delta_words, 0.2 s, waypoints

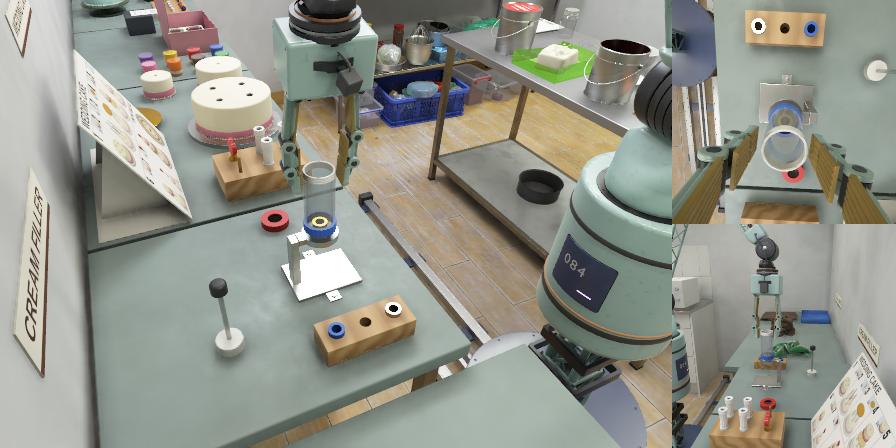R -25 418 649, -5 99 13, -94 0 -33, 68. Camera 652, 0 63 78, 100 -1 0

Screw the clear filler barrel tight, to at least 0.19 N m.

R up 1 away 1 tipnear 6 tipright 2
